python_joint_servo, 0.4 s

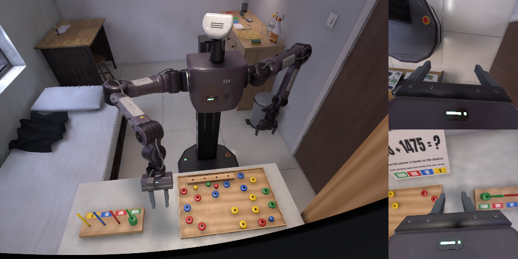R joints 117 57 -114 95 -64 -5 -51, 621 -317 949, 50 -1 -87, -3 -100 0, 39. L joints 63 118 -143 130 -14 -26 74, 53 380 644, 0 0 -100, 0 100 0, 110. Torso joints 631. Base. Camera 976 -221 1697, -70 8 -71, 12 99 -1
right.servo_j([2.035, 0.989, -1.993, 1.655, -1.109, -0.081, -0.887])
right.gripper.move(0.039)
left.servo_j([1.097, 2.051, -2.497, 2.265, -0.240, -0.462, 1.292])
left.gripper.move(0.110)
torso.move(0.631)
base.move(0.000, 0.000, 0.000)

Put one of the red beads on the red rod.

right.servo_j([1.923, 0.816, -2.003, 1.671, -1.027, -0.173, -0.719])
left.servo_j([1.096, 2.052, -2.497, 2.266, -0.239, -0.462, 1.291])
